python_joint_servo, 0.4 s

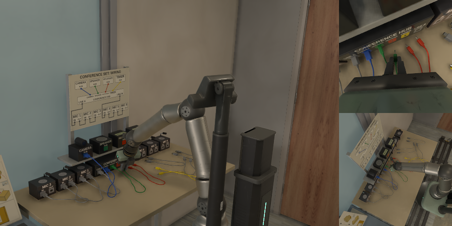R joints 7 14 9 115 -29 25 44, 578 -24 29, 48 -16 -87, -32 -95 0, 9. Torso joints 213. Base. Camera -650 1101 806, 62 -73 -28, -76 -65 4
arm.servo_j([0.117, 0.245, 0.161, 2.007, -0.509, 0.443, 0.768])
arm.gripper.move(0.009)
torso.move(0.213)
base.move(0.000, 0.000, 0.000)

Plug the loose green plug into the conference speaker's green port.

arm.servo_j([0.218, 0.142, 0.310, 1.905, -0.249, 0.596, 0.368])
arm.gripper.move(0.000)
